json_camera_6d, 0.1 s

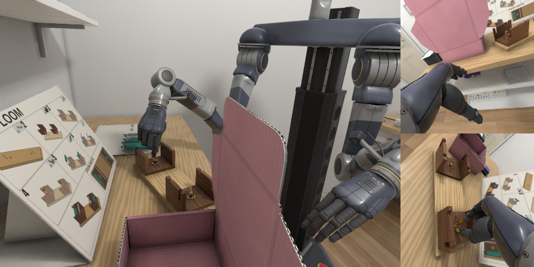R -143 56 763, -16 92 36, -2 36 -93, 6, tips 16 32 125, 15 62 125, 6 44 75, -9 40 66, -21 39 59. L 262 188 510, -37 83 41, 81 8 57, 96, tips 15 12 123, 21 -106 124, 4 -106 125, -13 -107 122, -28 -104 102. Base. Camera 391, 3 -94 -34
{"right": {"position": [-0.143, 0.056, 0.763], "rotation": [0.987, 0.156, 0.038, -0.021, 0.360, -0.933], "gripper": 0.006, "thumb": [0.016, 0.032, 0.125], "index": [0.015, 0.062, 0.125], "middle": [0.006, 0.044, 0.075], "ring": [-0.009, 0.040, 0.066], "little": [-0.021, 0.039, 0.059]}, "left": {"position": [0.262, 0.188, 0.510], "rotation": [-0.442, -0.549, 0.710, 0.815, 0.085, 0.573], "gripper": 0.096, "thumb": [0.015, 0.012, 0.123], "index": [0.021, -0.106, 0.124], "middle": [0.004, -0.106, 0.125], "ring": [-0.013, -0.107, 0.122], "little": [-0.028, -0.104, 0.102]}, "base": [0.000, 0.000, 0.000]}

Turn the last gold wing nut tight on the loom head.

{"right": {"position": [-0.144, 0.055, 0.763], "rotation": [0.909, 0.007, 0.417, 0.392, 0.324, -0.861], "gripper": 0.006, "thumb": [0.015, 0.032, 0.125], "index": [0.015, 0.062, 0.125], "middle": [0.006, 0.044, 0.074], "ring": [-0.009, 0.040, 0.066], "little": [-0.021, 0.039, 0.060]}, "left": {"position": [0.262, 0.188, 0.510], "rotation": [-0.443, -0.548, 0.710, 0.815, 0.084, 0.573], "gripper": 0.096, "thumb": [0.015, 0.012, 0.123], "index": [0.021, -0.106, 0.124], "middle": [0.004, -0.106, 0.125], "ring": [-0.013, -0.107, 0.122], "little": [-0.028, -0.104, 0.102]}, "base": [0.000, 0.000, 0.000]}
